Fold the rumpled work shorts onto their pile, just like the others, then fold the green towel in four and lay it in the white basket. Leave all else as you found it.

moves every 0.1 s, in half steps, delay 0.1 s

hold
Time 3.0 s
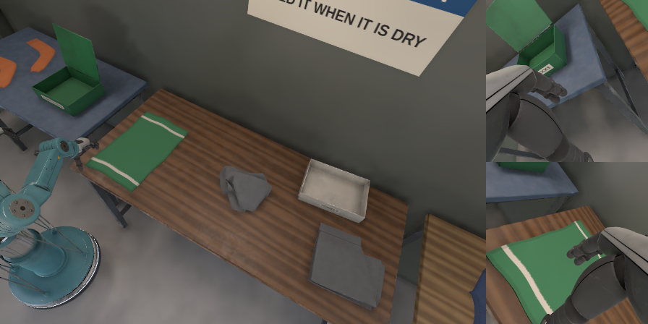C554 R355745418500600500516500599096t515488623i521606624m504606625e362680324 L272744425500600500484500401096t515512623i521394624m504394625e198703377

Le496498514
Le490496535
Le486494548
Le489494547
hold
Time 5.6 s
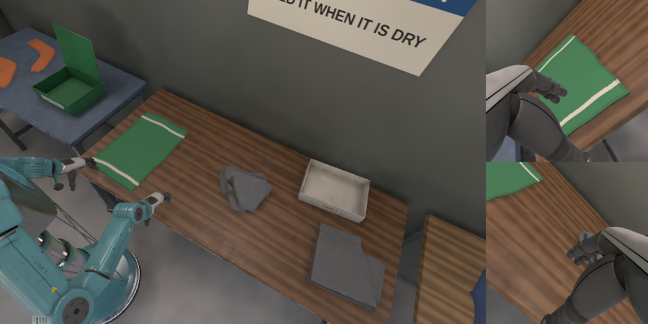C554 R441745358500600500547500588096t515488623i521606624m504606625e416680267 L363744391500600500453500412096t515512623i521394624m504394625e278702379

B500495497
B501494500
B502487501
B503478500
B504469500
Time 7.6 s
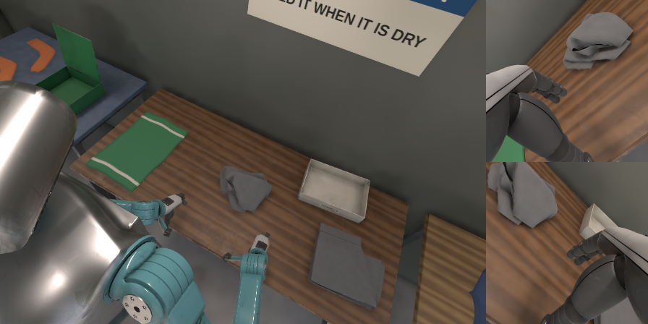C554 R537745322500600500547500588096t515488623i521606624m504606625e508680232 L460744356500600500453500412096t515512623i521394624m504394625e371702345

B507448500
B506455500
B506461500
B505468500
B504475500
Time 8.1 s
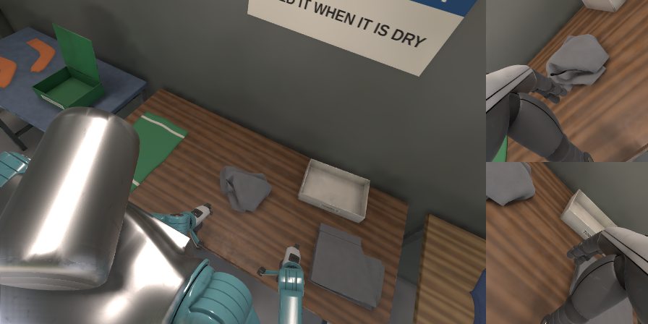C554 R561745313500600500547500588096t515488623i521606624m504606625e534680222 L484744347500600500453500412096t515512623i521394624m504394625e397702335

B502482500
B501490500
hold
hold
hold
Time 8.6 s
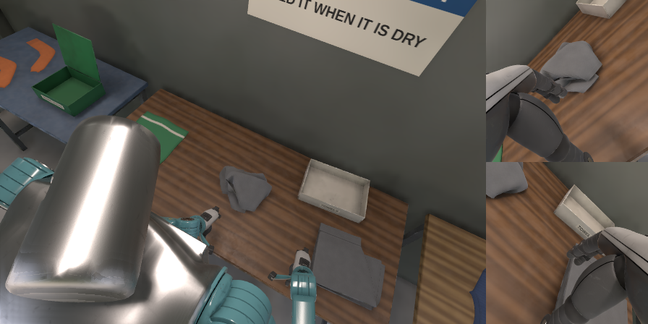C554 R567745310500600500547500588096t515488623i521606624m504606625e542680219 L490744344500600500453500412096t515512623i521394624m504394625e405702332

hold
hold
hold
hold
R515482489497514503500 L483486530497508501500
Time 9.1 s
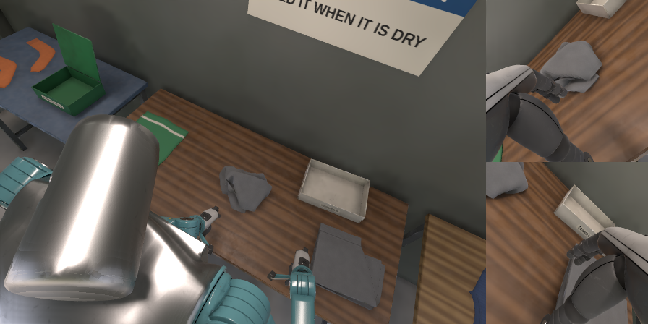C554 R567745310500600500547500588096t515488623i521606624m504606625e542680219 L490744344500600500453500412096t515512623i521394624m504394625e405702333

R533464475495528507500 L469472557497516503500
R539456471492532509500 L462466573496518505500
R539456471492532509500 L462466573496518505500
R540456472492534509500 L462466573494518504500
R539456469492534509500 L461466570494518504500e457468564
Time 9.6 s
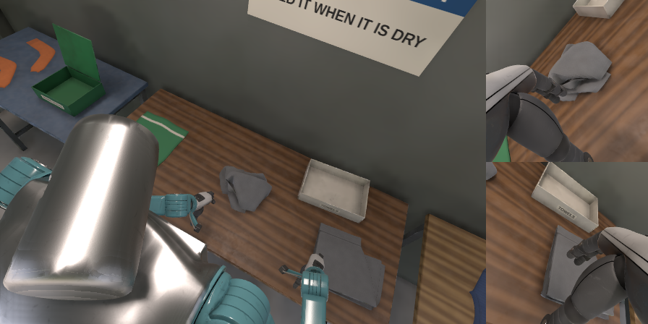C554 R575735304493600495567508574096t515488623i521606624m504606625e543678218 L482737359497600497441496419096t515512623i521394624m504394625e397699343

R539456469492534508500 L460466572496518505500
R539456471492534508500 L462466573496518505500
R540456472492532509500 L463466571496518505500
R541456470492532509500 L461466570494518504500
R539458469492534509500 L461466570494518504500
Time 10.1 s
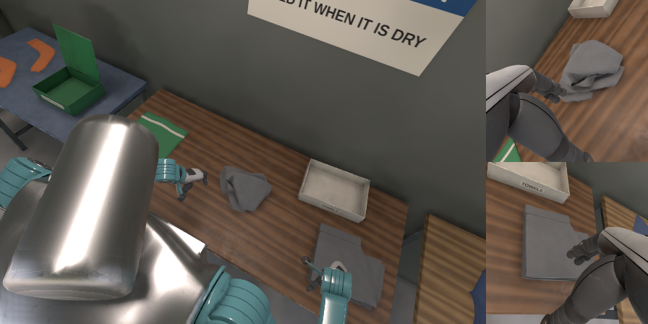C554 R585724296483598492585519550096t515488623i521606624m504606625e547676218 L471728378492599493429490431096t515512623i521394624m504394625e386690358

R537460470492532508500 L465468568497518503500
R523474482494520504500 L477480543
R509490493 L491492516
hold
L501500498500500500500
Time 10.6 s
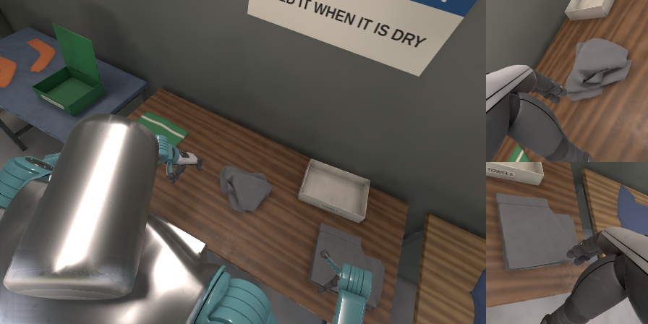C554 R591717291477597492591525532096t515488623i521606624m504606625e551674220 L465723389490599492422487438096t515512623i521394624m504394625e380682366

hold
L500500500 B505500500
B517500500
B531500500
B537500500
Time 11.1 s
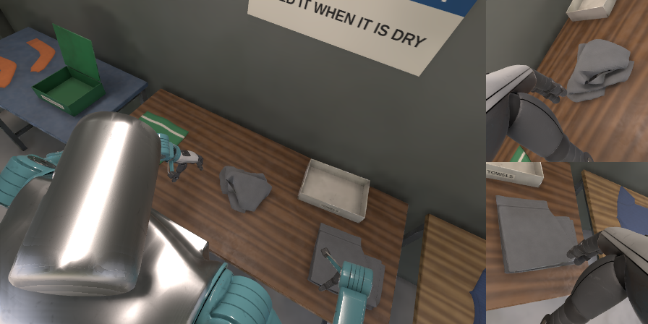C554 R593717294477597492591524533096t515488623i521606624m504606625e552674223 L467722392490599492422488438096t515512623i521394624m504394625e381682369

B533500500
B519500500
L496496490500500500500
hold
hold
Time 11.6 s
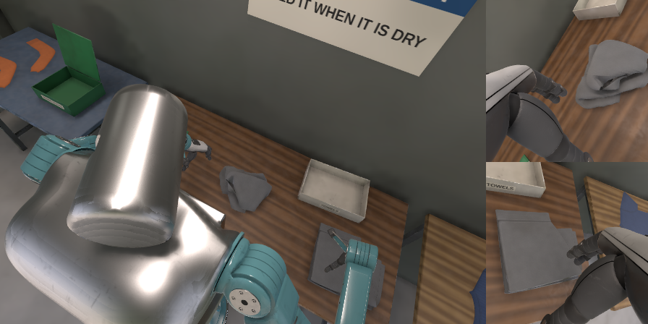C554 R598717305477597492591524533096t515488623i521606624m504606625e558674234 L473722402490599492422487438096t515512623i521394624m504394625e387682380

hold
hold
hold
hold
hold
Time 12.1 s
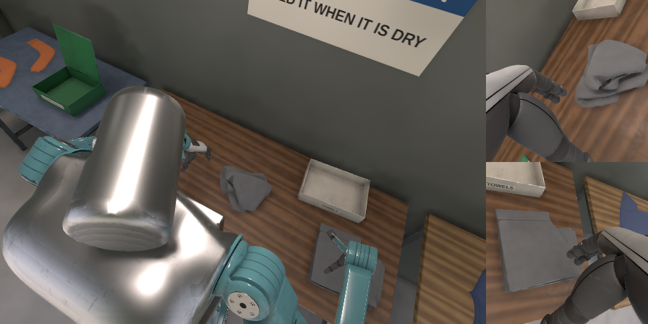C554 R598717305477597492591524533096t515488623i521606624m504606625e558674234 L473722402490599492422487438096t515512623i521394624m504394625e387682380

hold
hold
hold
hold
R500498500e503506499 L500498500e501508503
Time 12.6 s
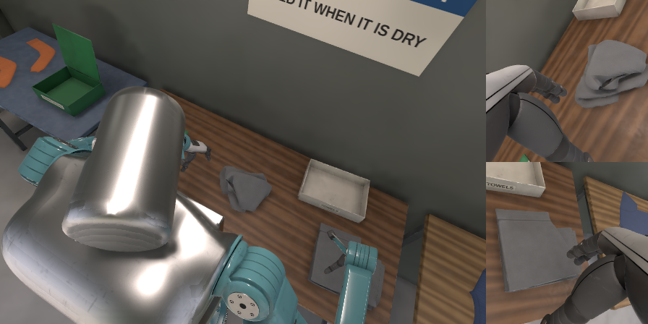C554 R598717305477597492591524533096t515488623i521606624m504606625e558674234 L473722402490599492422487438096t515512623i521394624m504394625e387682380

Re504512500 Le502512505
Re506516501 Le501516507
Re506516501 Le502516510
Re508518501 Le502520510
Re508520501 Le504522510
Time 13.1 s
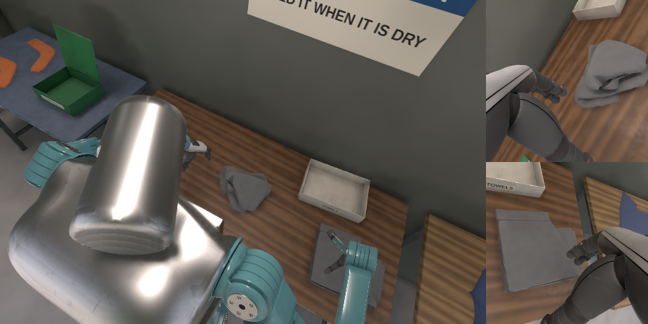C554 R598717305477597492591524533096t515488623i521606624m504606625e560678234 L473722402490599492422487438096t515512623i521394624m504394625e388686382

Re510524502 L500498500e505524513
R500498500e512526503 Le507528514
Re514528504 Le509530515
Re516528504 Le510530517
Re516530504 Le510532517
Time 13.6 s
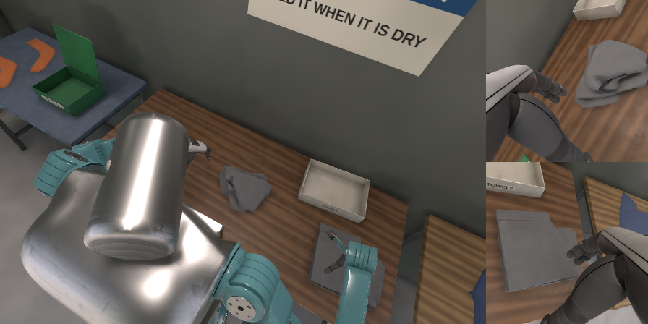C554 R598717305477597492591524533096t515488623i521606624m504606625e562683235 L473722402490599492422487438096t515512623i521394624m504394625e389692385

Re517530507 Le512532518
Re517530507 Le514532519
Re516530509 Le514532519
Re516530509 Le516530520
Re518528510 Le516530520
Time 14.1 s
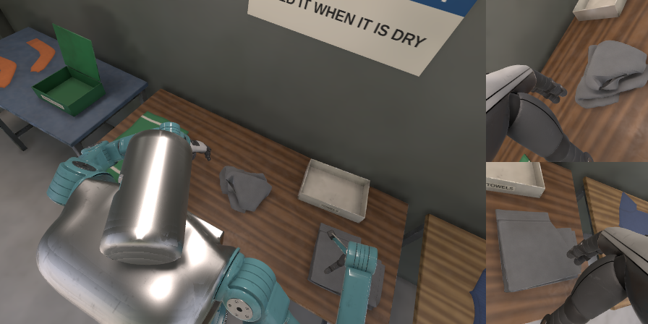C554 R598717305477597492591524533096t515488623i521606624m504606625e566691237 L473722402490599492422487438096t515512623i521394624m504394625e392700389

Re518528510 Le517530520
Re518528510 Le517530520
Re519528512 Le519530521
Re519526512 Le521530522
Re519526512 Le521528522
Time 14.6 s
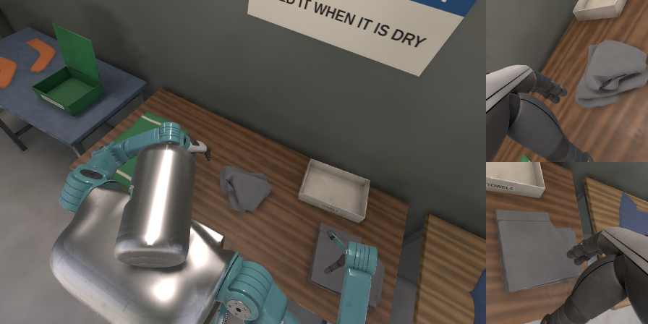C554 R598717305477597492591524533096t515488623i521606624m504606625e571699239 L473722402490599492422487438096t515512623i521394624m504394625e396708394

Re519524512 Le521526522
R500502500e519520510 Le522526520
Re517512505 Le522524520
Re515504500 Le519520517
Re512500498 L500502500e516516513
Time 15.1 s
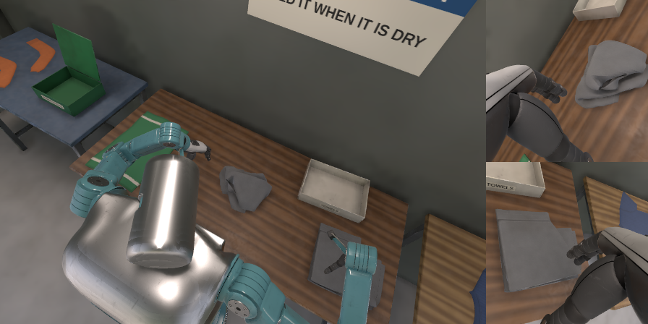C554 R598717305477597492591524533096t515488623i521606624m504606625e575704242 L473722402490599492422487438096t515512623i521394624m504394625e401715400

Re508498497 Le512512512
hold
Re504500500 Le508508506
R500502500
hold
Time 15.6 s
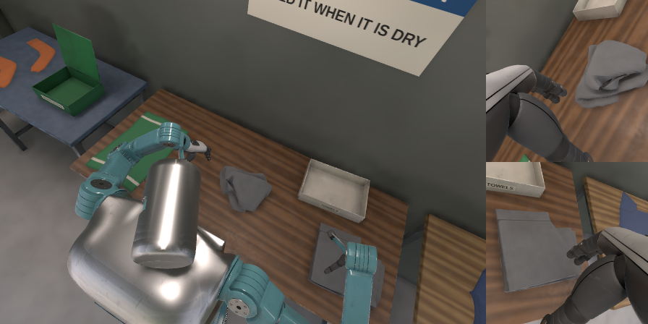C554 R598717305477597492591524533096t515488623i521606624m504606625e577704241 L473722402490599492422487438096t515512623i521394624m504394625e404718403

hold
L500502500
hold
hold
L510518533501510498500t500499500i500501500m500501500e469484506
R500500500 L519536567502522496500t500494501i500506501m500507500e448470510
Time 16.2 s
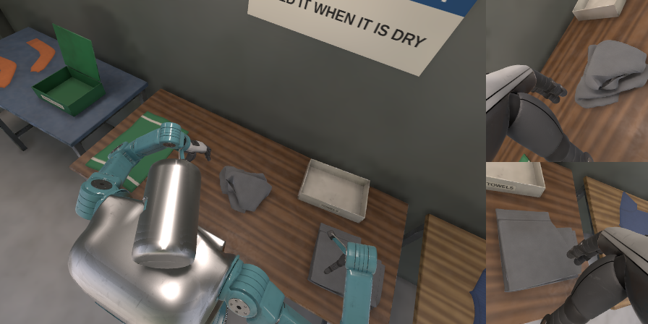C554 R598717305477597492591524533096t515488623i521606624m504606625e577705241 L473723403490599492422487439096t515512623i521394624m504394625e405718403

L522546586502526496500t500489501i500511501m500512500e455478505
L524546586502526494500t500485501i500514501m500512500e479496498
L526546583502526494500t500487500i500512500m500512500
L524546582502526494500t500492500i500506500m500507500
L523546584504526495500t500490500i500506500m500505500
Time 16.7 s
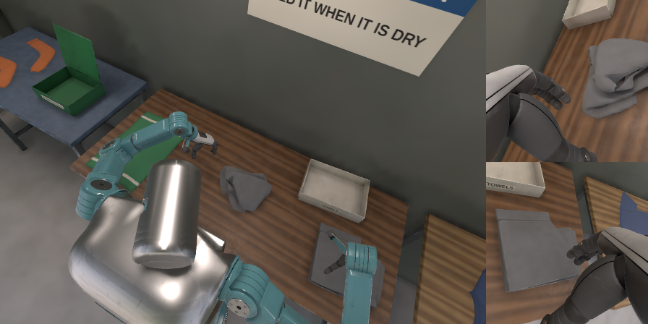C554 R598717305477597492591524533096t515488623i521606624m504606625e578705241 L480735426491600495409490460069t515495624i521411625m504410625e398715404

L525546585504526495500t500496500i500502500
L534550580503528497500t500497500
L543554573502530501500t501483498i500510499m500507499
L548556571501530503500t500501500i500502500m500502500
L549554569501530503500t500496500i500504500m500503500
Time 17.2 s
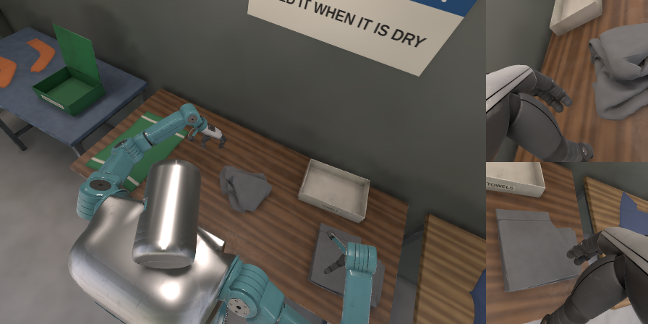C554 R598717305477597492591524533096t515488623i521606624m504606625e578705241 L487747444491600498402491482051t516483624i521418625m504415625e408715405

L539546556502524501500t499509500i500496500
L530534541502518501500
L524528534502516501500t500505500
L523524532502514501500
L517518522502510501500
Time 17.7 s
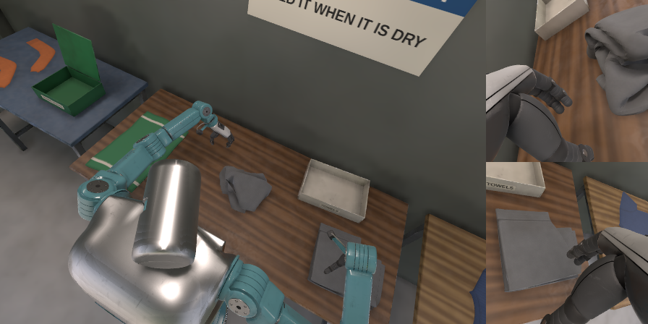C554 R598717305477597492591524533096t515488623i521606624m504606625e578705241 L496757457490599499401490501059t515490624i521416625m504416625e430707406

hold
hold
hold
hold
hold
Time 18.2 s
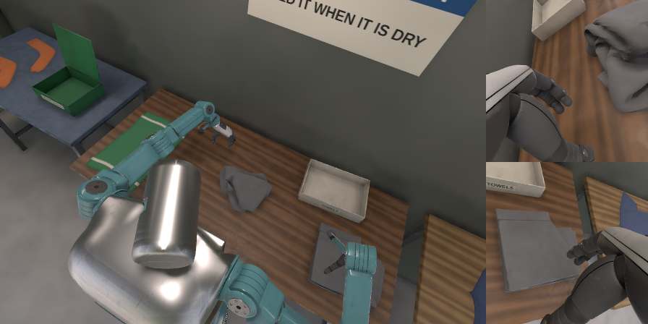C554 R598717305477597492591524533096t515488623i521606624m504606625e578705241 L497758459490599500401490504060t515491624i521416625m504416625e438702406

R504504502501498503500
R507508503502496505500
R512516507503494508500e498516506
R518524510506492511500e496528514
R522532516509488515500e496538520
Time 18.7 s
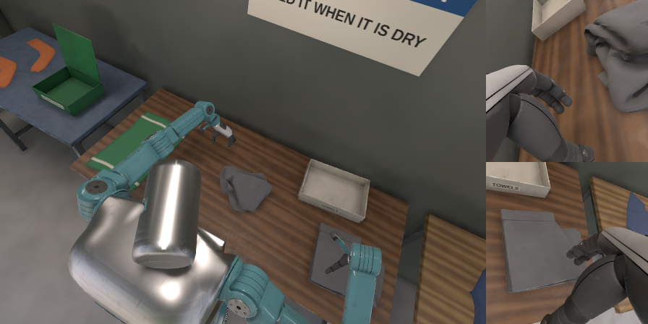C554 R600719306473596492589528536096t515488623i521606624m504606625e577706242 L497758459490599500401490504060t515491624i521416625m504416625e438702406

R525540524510482517500e495542526
R525550533514478519500e496546535
R524560545516472520500e495550543
R521568559518468519500e495554557
R516572574521464518500e494552569 Lm500499500
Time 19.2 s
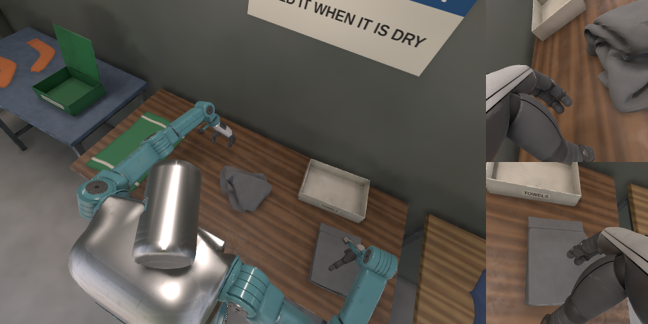C554 R606732315458591496574537556096t515488623i521606624m504606625e576717250 L497759459489599500401489504060t515491624i521416625m504416625e438702406

R507576590524458515500e496550581
R497576610524452510500e498542592
R486572625524450506500e497534603
R476564638525446502500e496522611
R464554646525444498500
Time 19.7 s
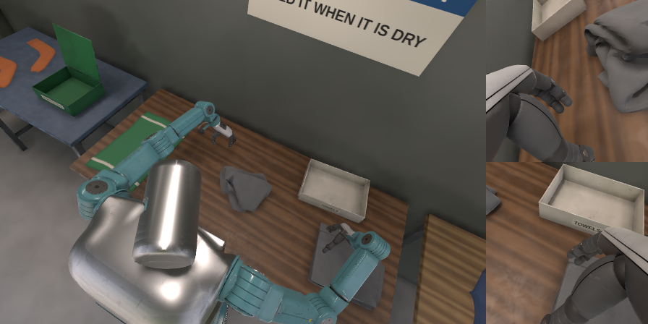C554 R605750342449586494540530587096t515488623i521606624m504606625e576728272 L497759459489599500401489504060t515491624i521416625m504415625e438702406

R455540651524442490500
R450528648522442485500
R448516643521444481500
R449504630519446476500e488462604
R452494617516448472500e488454595
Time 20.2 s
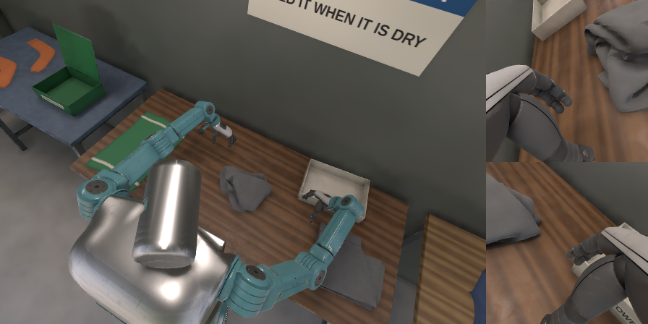C554 R593759379463592487491511599096t515488623i521606624m504606625e574726303 L497759459489599500401489504060t515491624i521416625m504415625e438702406

R461488603514452471500e485450585
R466482590513456471500e483450575
R475478574512462472500e484452563
R484478558508468475500e483456549
R489480545507476479500e488464538
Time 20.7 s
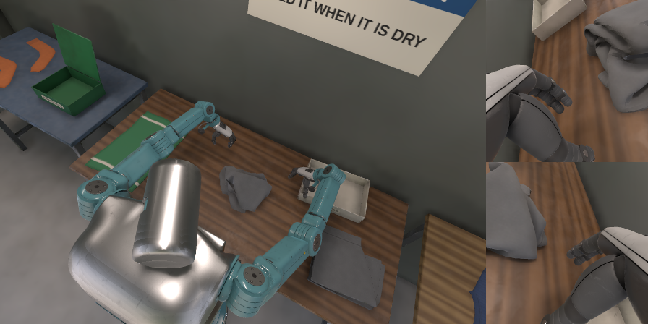C554 R585755403493599488455507589096t515488623i521606624m504606625e570713325 L497759459489599500401489504060t515491624i521416625m504415625e438702406

R492484534505482483500e491472527
R497488523504488486500
R500492511
R498498504501498498500
hold
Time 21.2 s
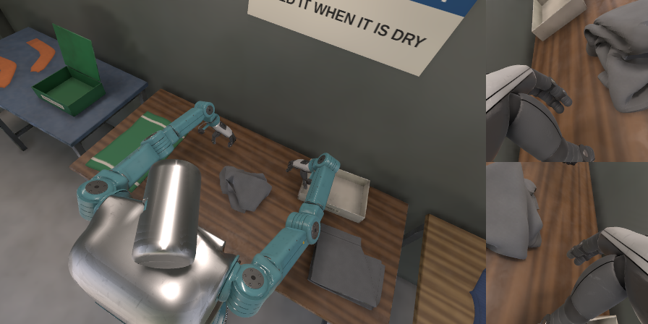C554 R584752409506599491445511583096t515488623i521606624m504606625e567706332 L497758459490599500401490504060t515491624i521416625m504415625e438702406

R500500500
hold
R501500498t500501501i500499501m500498500 Lt500498500i500502500m500502500
R500488480506502502500t500507501i500493501m500493500 L512496492501500498500t500492500i500508500m500507500
R497472455512506507500t500511501i500491501m500488500 L528492481502500496500t500488500i500512500m500512500
R498464434516510509500t500512503i500489502m500494500 L537488474504502495500t500494500i500503500m500501500
R498460428518510510500t500503500i500498500m500499500 L540488472504502495500t501482497i500511499m500505499
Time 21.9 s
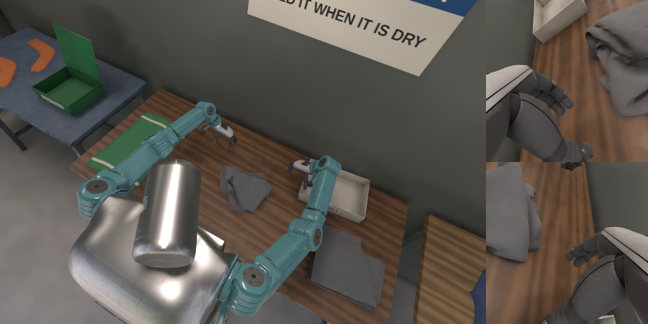C554 R584749406504600495446506584090t515494624i521599625m504600625e571711325 L500758458491600501401491504048t515485624i521422625m504421625e437703405

R496460427518508510500t500501500i500499500m500499500 L540490473502502494500t500499500i500503500m500503500
R496458429519508512500t500515500i500492501m500493500 L540490472502502494500t500499500
R496458429519510512500t500499500i500499500m500497500 L540488472502502494500t499500500i500502500m500501500
R497458429517510512500t500506500i500496500m500497500 L540488472502502494500t501484497i500511498m500504499
R497460429518508510500t500493499i500504499m500501500 L541488474t500501500i500499500m499500500
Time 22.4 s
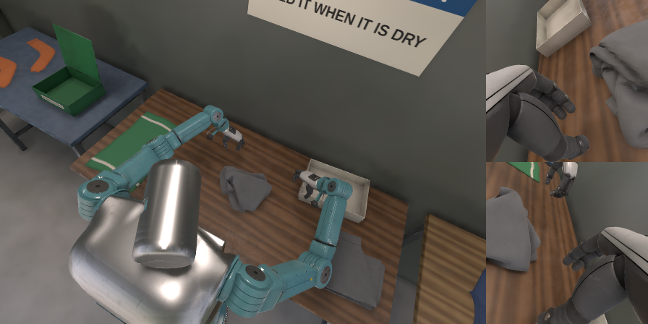C554 R583739388496599512454487588070t515506626i521591627m504593625e577723301 L511755450495600504400495506035t515478624i521429625m504427625e438707404

R497460429518508510500m500501500 L542488472502502494500t500505501m500501500
R496460429517510512500 L542486472502502494500m500499501
R496460429517510512500 L539488471504502495500
R496470448514506508500 L530492480
R499486476 L515498491501500498500
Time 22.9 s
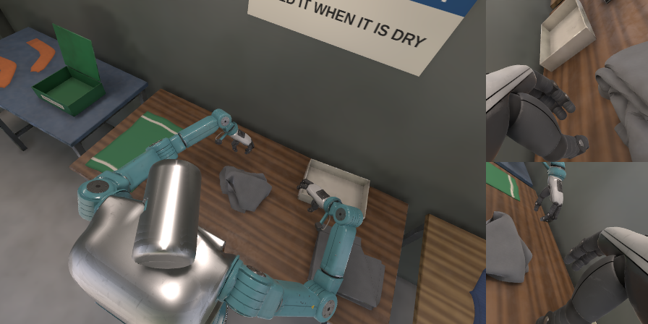C554 R582728370489595529464469588079t515500625i521594626m504594625e577727279 L522751443499600507400499507035t515478624i521428625m504427625e442708402

hold
L499500502
hold
hold
hold
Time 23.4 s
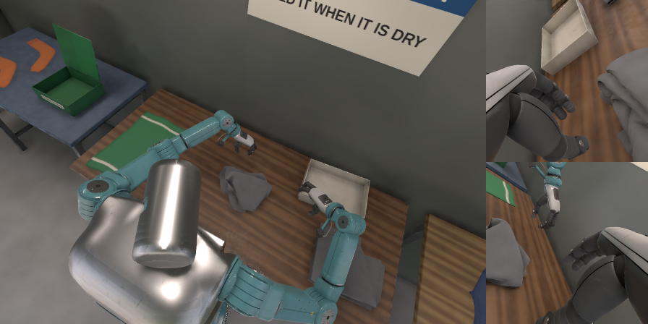C554 R581726367488594532465466587079t515500625i521594626m504594625e577727276 L524751442500600507400500507036t515478624i521428625m504427625e443708401

R500506500 L500506500
R500518500e505510493 L500520500e500524500
R502536501e512522488 L500536500e502548501
R501550503499500502500e513532486 L500552500e502564501
R501554503e508536486 L502556501e502564501
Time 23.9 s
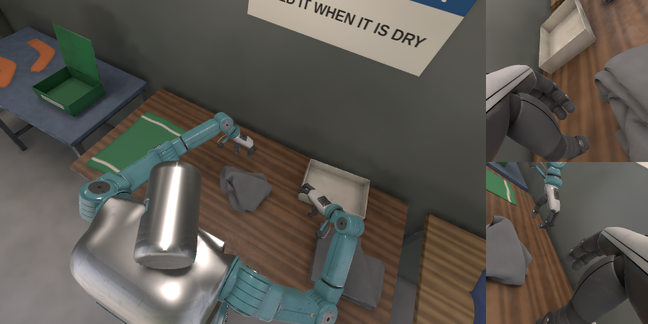C554 R582731367488594531465466587079t515500625i521594626m504594625e578731274 L523757442500600507400500507036t515478624i521428625m504427625e443716401

R500548500e507536490 L500548500e501560503
R500544500e506536492 L500544500e501558503
R500540500e507534494 L500540500e500554504
R500538500e507534494 L501538498e499552506
R500538500e508532492 L500538500e499552506
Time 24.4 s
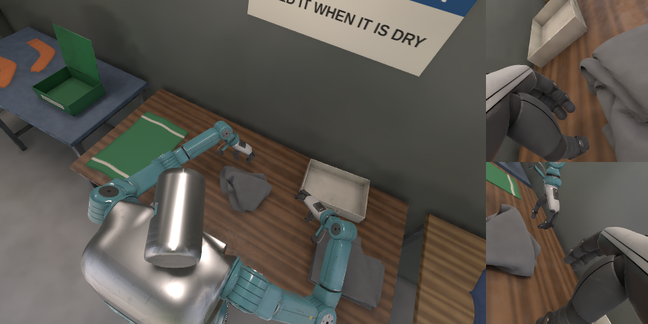C554 R582743367487594531465466587079t515500625i521594626m504594625e580739272 L524768442500600507400500507036t515478624i521428625m504427625e443729402

R500536500e509532493 L500536500e499554506
R500532500e511530494 L500532500e499554508
R499520497e511522494 L500520500e499546508
Re509506493 L500506500e500524504
Le502504501
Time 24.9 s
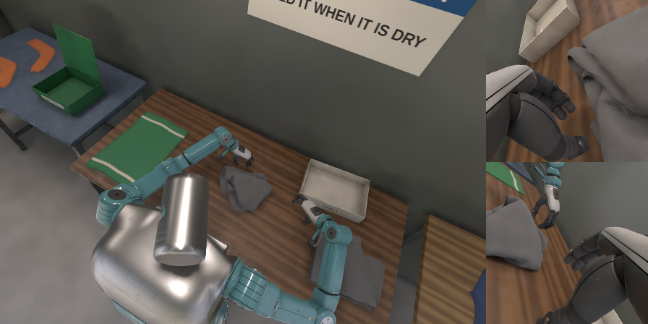C554 R582751367487594531465466587079t515500625i521594626m504594625e582746271 L524776442500600507400500507036t515478624i521428625m504427625e443742404

hold
L500502500
hold
L500502500
L500512500494506499500
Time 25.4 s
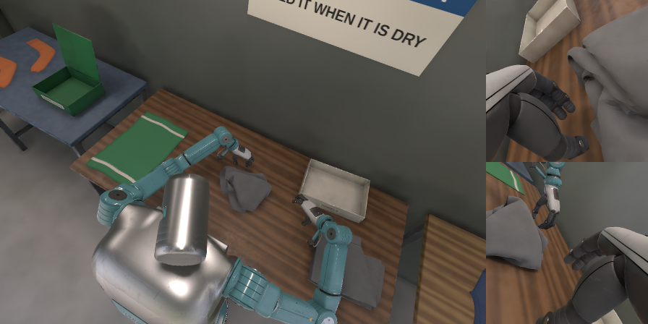C554 R581751367487594531465466587079t515500625i521594626m504594625e583746270 L524776442500600507400500507036t515478624i521428625m504427625e443743404

L502524501487510501500
L503532503481514503500
L504534502481514503500
L500530496487510501500
L496526490
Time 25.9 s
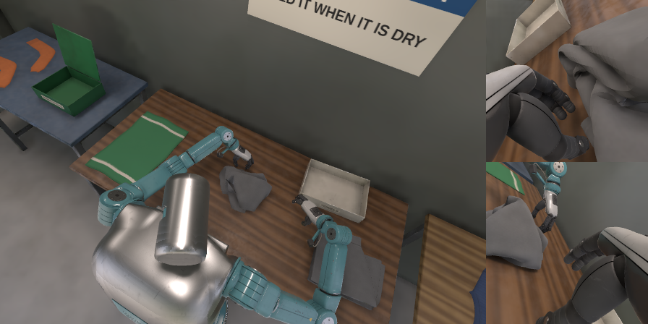C554 R581751367487594531465466587079t515500625i521594626m504594625e583746270 L524782442499600495401500516036t515478624i521428625m504427625e449737404

L494524489
L493524491
L494522493
L497516497
L501514498
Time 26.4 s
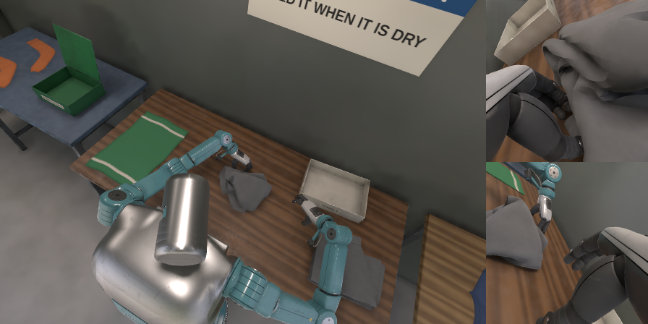C554 R581751367487594531465466587079t515500625i521594626m504594625e583746270 L523788440499600493402500518036t515478624i521428625m504427625e448740403

L501514498
L500510500
hold
hold
Lt500498500m500501500
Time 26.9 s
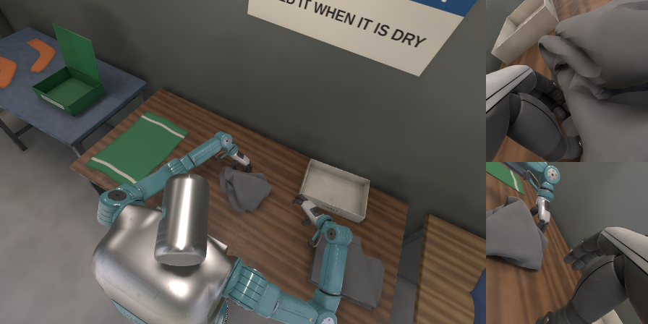C554 R581751367487594531465466587079t515500625i521594626m504594625e583746270 L523790439499600493402500518036t515478624i521428625m504427625e448740402

Lt501487498i500507499m500505499
Lt502477494i499514497m500508498
Lt502473492i499517496m500509497
Lt502478492i500515496m500509497
L500500500t501491497i500507498m500506499
Lt500501501i500502500m500503500
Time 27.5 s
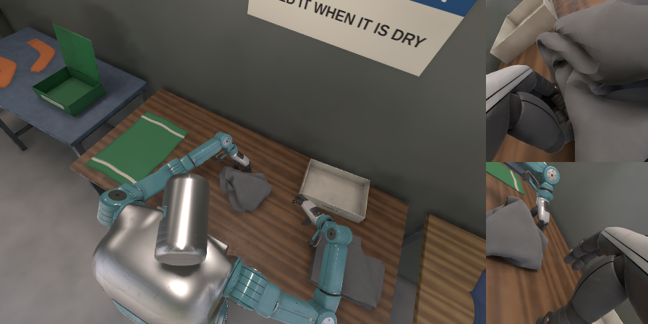C554 R581751367487594531465466587079t515500625i521594626m504594625e583746270 L523791439499600493402500518001t517456619i521442622m504437623e448741402

Lt499503502i500501500m500501501
Lt499505503i500500501
Lt499505503i500499501m500500501
Lm500501501
Lt500497500i500503500m500503500
Lt500496499i500504499
Lt501488495i500510497m500506498
Lt501485494i500511496m500507498
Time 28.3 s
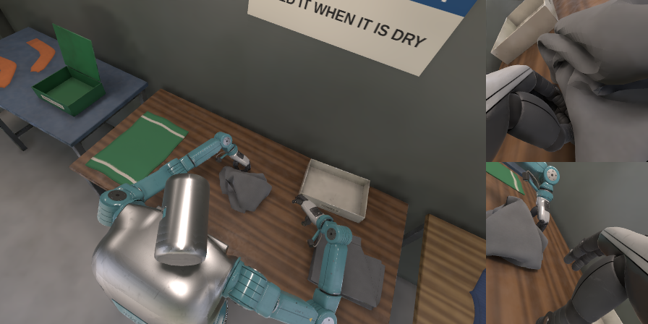C554 R581751367487594531465466587079t515500625i521594626m504594625e583746270 L523790439499600493402500518003t516459622i521442624m504440624e448741402

Lt503476488i499517493m501510496
Lt503474487i499518492m501509496
Lt503472485i498521491m501509496
Lt503472484i498522490
Lt503472484m500509496
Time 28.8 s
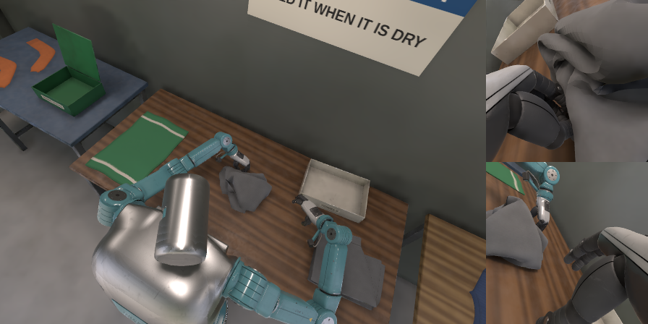C554 R581751367487594531465466587079t515500625i521594626m504594625e583746270 L523790439499600493402500518000t517455621i525444624m505446623e448741402

hold
Li498522489
Lt506471483
Li499523489
Lm500510496
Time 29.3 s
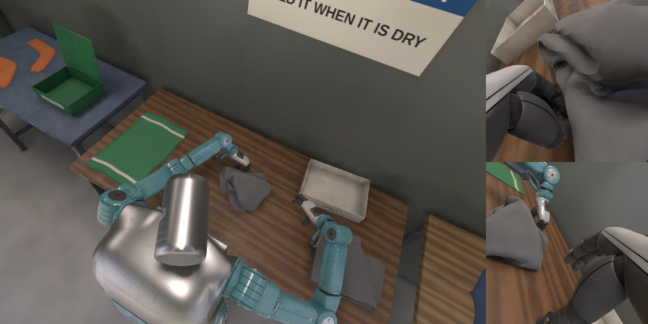C554 R581751367487594531465466587079t515500625i521594626m504594625e583746270 L523790439499600493402500518000t515455621i522444624m504446623e448741402

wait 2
Lt506470483
Li499523489
hold
L499500502m502510495
L501494507502498501500t506469482i499524488
L502488510504498500500
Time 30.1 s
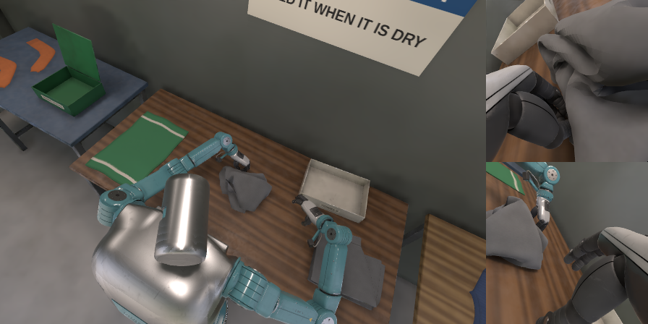C554 R581751367487594531465466587079t515500625i521594626m504594625e583746270 L523790439499600493402500518000t514456622i520445625m503447623e448741402

L504482510504498500500
L504482510503496499500
L504482510503496499500
L501476509503494499500
L492464509503490497500
